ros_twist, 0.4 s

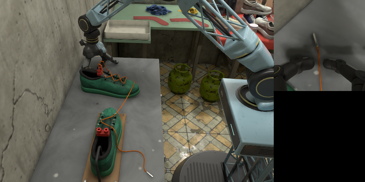R 795 -252 2, 0 0 -100, -60 -80 0, 16, tips 0 -22 157, 30 122 160, 0 17 159, -30 122 159. Camera 481 700 701, 7 -75 -65, -99 -10 1

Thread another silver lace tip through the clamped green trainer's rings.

twist: {linear: {x: 0.001, y: -0.001, z: 0.003}, angular: {x: 0.00, y: 0.00, z: 0.00}}
gripper: {position: 0.011}
thumb: {thumb_x: 0.000, thumb_y: 0.012, thumb_z: 0.000}
index: {index_x: 0.000, index_y: -0.003, index_z: 0.000}
middle: {middle_x: 0.000, middle_y: -0.014, middle_z: 0.001}
ring: {ring_x: 0.000, ring_y: 0.000, ring_z: 0.000}
